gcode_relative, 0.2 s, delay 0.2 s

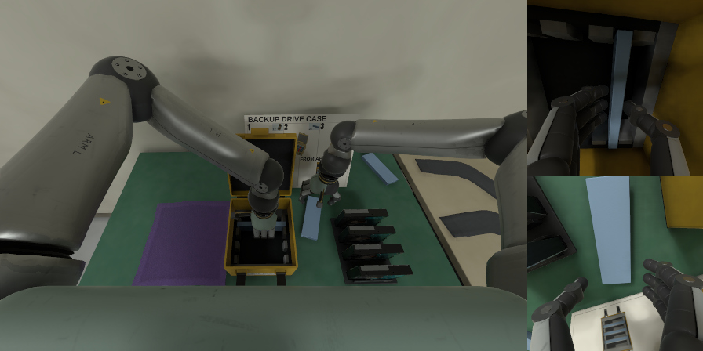R 466 -201 862, 1 -1 -100, 28 96 0, 81, tips 0 -50 145, 23 48 146, 0 49 147, -23 49 146. L 367 -2 860, 7 0 -100, 100 1 7, 20, tips 0 20 144, 23 -18 146, 0 -18 146, -23 -18 146. Base. Head 0 55. Camera 128 -1 1504, 57 0 -82, 0 -100 0

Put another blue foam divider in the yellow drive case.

T1 G91 G1 X0.0 Y0.0 Z0.0 A0.0 B0.0 C0.0 S81.7
T2 G91 G1 X-3.8 Y0.1 Z27.0 A0.0 B0.0 C0.0 S21.7
